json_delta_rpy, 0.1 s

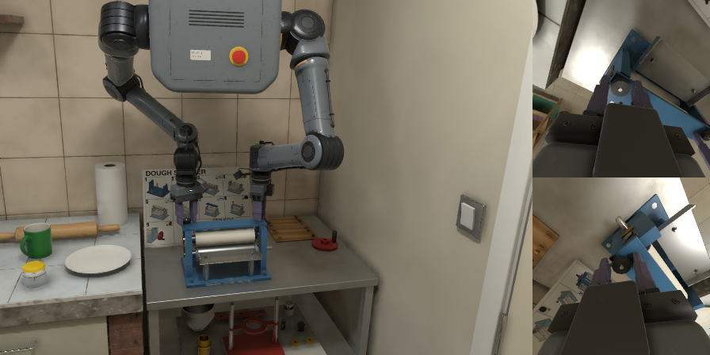R 201 -163 172, 0 0 -100, -92 39 0, 39. L 171 85 172, 0 0 -100, 50 -87 0, 39. Base. Camera -1299 46 761, 95 -14 -29, -14 -99 4

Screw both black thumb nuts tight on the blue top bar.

{"right": {"rotation": {"roll": 0.0, "pitch": 0.0, "yaw": 6.0}}, "left": {"position": {"x": 0.3, "y": -0.1, "z": 0.0}, "rotation": {"roll": 0.0, "pitch": 0.0, "yaw": 6.0}}}
